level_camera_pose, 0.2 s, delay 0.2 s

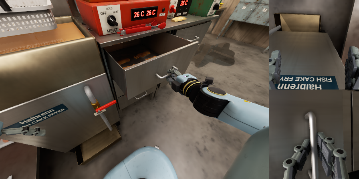R 175 286 356, -17 31 94, 17 94 -28, 10. L -380 349 57, 0 100 -1, -83 0 -55, 104. Camera 368, 0 75 66, 100 0 0
R544571339483531594517594472010 L405587264500600499417500445104

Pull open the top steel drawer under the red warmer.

R550572330483531594518594472000
